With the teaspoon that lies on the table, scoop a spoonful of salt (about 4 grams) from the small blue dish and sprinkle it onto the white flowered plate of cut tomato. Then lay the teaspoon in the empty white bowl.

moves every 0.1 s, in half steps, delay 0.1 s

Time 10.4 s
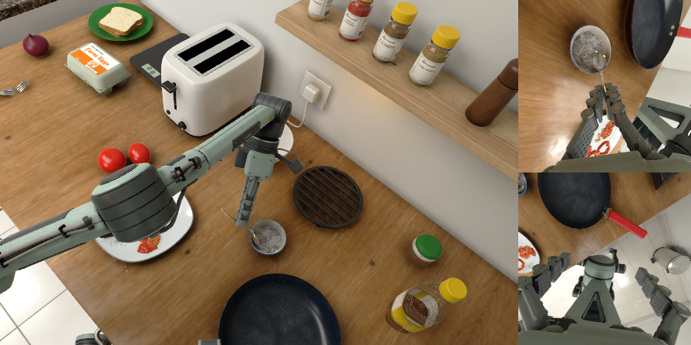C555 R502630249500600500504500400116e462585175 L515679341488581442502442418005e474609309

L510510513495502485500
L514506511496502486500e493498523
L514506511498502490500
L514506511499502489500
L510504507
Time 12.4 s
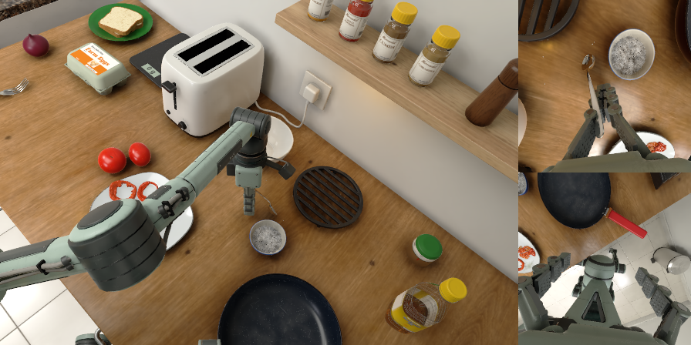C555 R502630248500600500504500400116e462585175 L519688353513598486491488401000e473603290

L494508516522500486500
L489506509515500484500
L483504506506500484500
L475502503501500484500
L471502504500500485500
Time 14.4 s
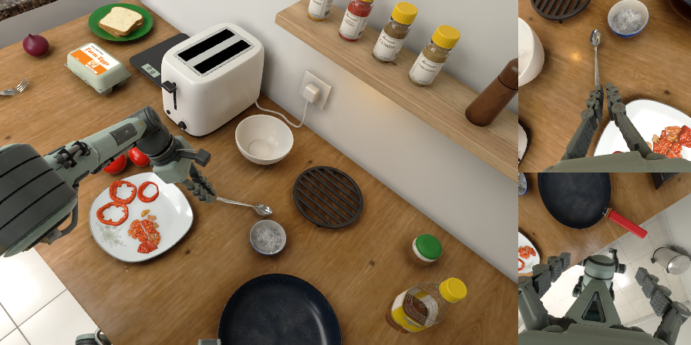C555 R502630249500600500504500400116e462585175 L494685357551586495490500400026e453582293

hold
hold
hold
L512502501499504498500
L526504504500508496500
L544506504499512494500
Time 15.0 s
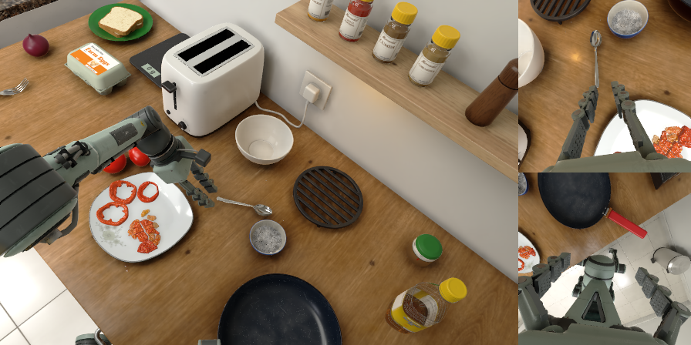C555 R502630249500600500504500400116e462585175 L497685358552585493487500401028e454582294

L557508505498514492500e510510537
L560514506498516492500
L551516505498514492500
L532520503499510494500
L516522501
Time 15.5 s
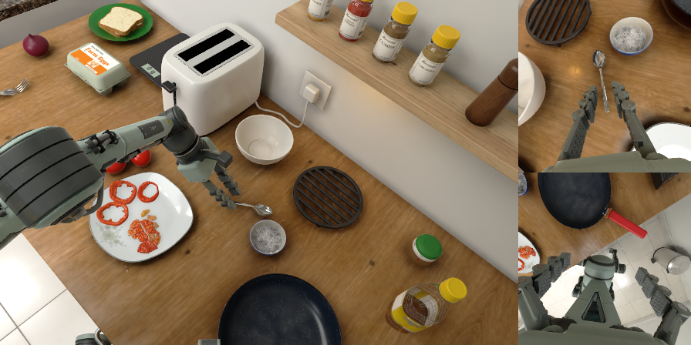C555 R502630249500600500504500400116e462585175 L510689359556582485475500403028e458587304

L505518502
L501512502
hold
hold
hold
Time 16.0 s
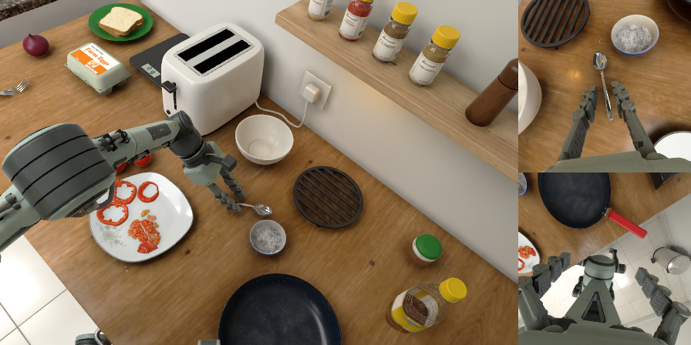C555 R502630248500600500504500400116e462585175 L511692359557581485474500403028e459588305

L500504500500500500490
L500504500500500500490
L500504500500500500490
L500504500500500500490
L500504500501500502481
hold
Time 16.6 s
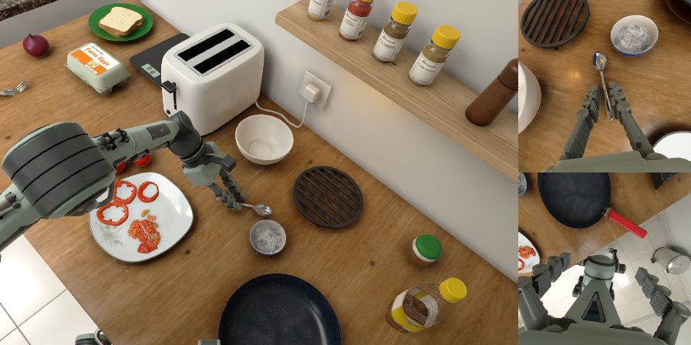C555 R502630249500600500504500400116e462585175 L511692359557581485474500403018e459588305

hold
hold
L499504503
hold
hold
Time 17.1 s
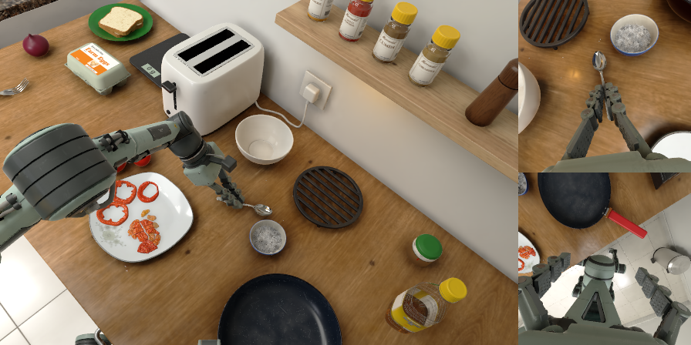C555 R502630248500600500504500400116e462585175 L511692359557581485474500403006e459588305

hold
L500496500
L500488500498500501500
L501474497497500503500
L500462496495502509500
L500452491492504512500
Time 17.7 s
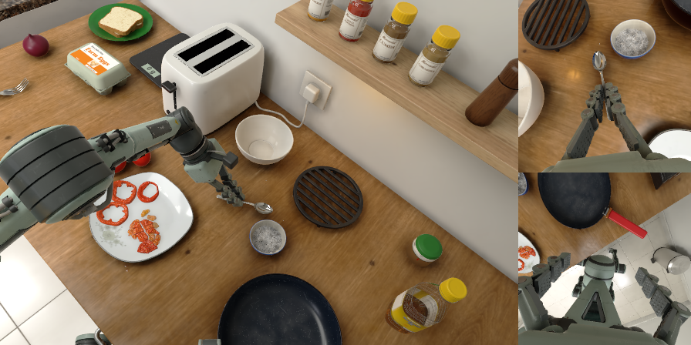C555 R502630249500600500504500400116e462585175 L511687358554583483473497404006e458587302

L500448487488504517500
L501448482486504522500
L502454479486504526500
L503464479485504529500
L503474477483504530500
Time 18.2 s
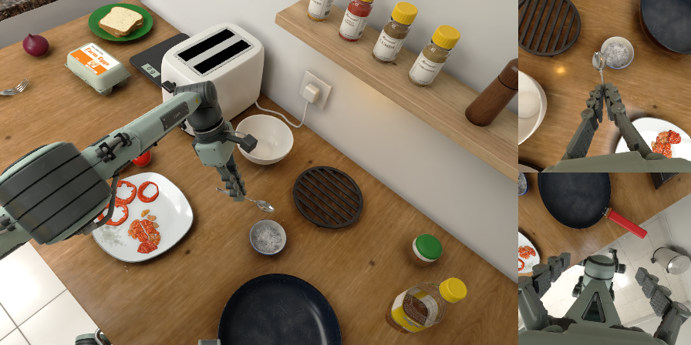C555 R502630249500600500504500400116e462585175 L512674353534589471473479406006e461588298

L503482477483502530500
L503486477485500529500e517520514
L504490476486498531500e518522516
L504492476487498530500
L506496475487498530500
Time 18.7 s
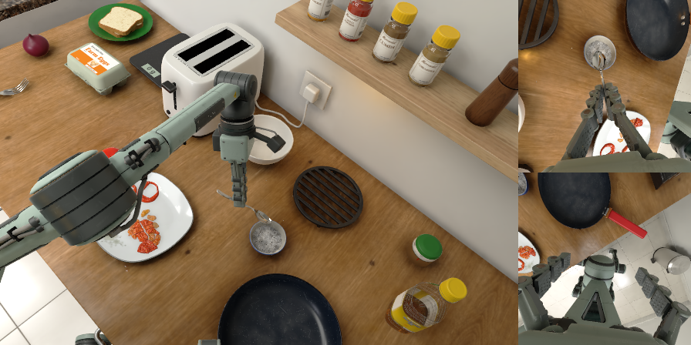C555 R502630249500600500504500400116e462585175 L513670347507591458482460410006e466595301

L507502473487496530500
L506510475489496529500
L503514479491496524500
L503514483493496519500
L503514488497496512500
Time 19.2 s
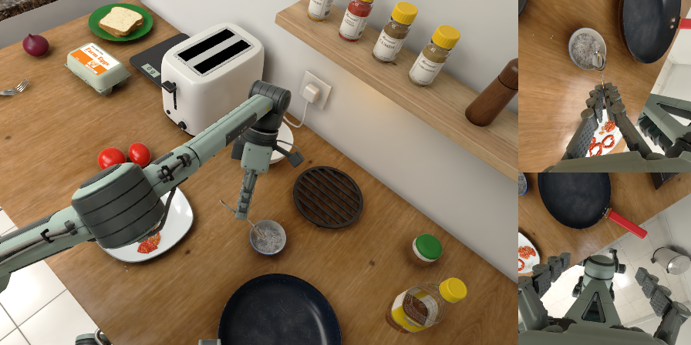C555 R502630249500600500504500400116e462585175 L514672341486586450497449414006e472604304

L501510493499498507500
hold
hold
hold
L500504500
L502508499498498501500
